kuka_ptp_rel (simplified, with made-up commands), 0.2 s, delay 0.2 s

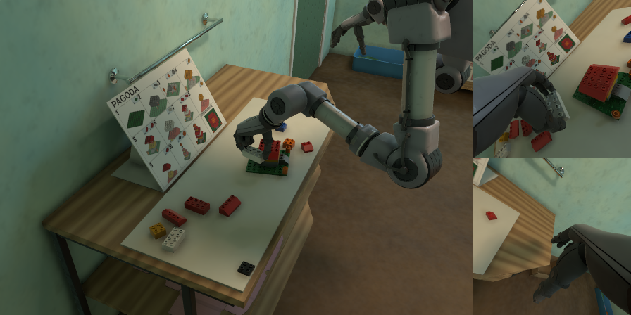R joints -6 6 135 0 -91 0, 401 -303 993, 1 -10 -100, 100 1 1, 96, tips 15 -12 123, 26 105 124, 5 106 125, -16 106 122, -40 102 103. L joints -22 9 127 5 -69 6, 354 301 887, -1 0 -100, -100 0 1, 58, tips 15 -10 125, 24 -82 125, 5 -82 125, -12 -43 55, -28 -40 51. Torso joints 534. Base. Camera -239 1089 1583, 52 -62 -59, -77 -64 0

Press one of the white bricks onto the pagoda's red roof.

R: PTP_REL {A1 0.00, A2 0.11, A3 0.00, A4 0.07, A5 0.00, A6 0.07}
L: PTP_REL {A1 4.67, A2 -3.52, A3 -1.94, A4 7.20, A5 -8.09, A6 -17.32}
L: GRIP(42.7)
